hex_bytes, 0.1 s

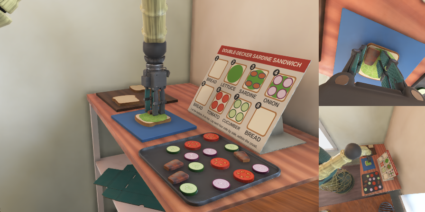R -18 348 1019, 0 100 0, 58 0 -81, 40. Base. Camera 394, 0 32 95, 100 0 0

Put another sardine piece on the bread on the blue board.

8018007DA800800800A49800800800
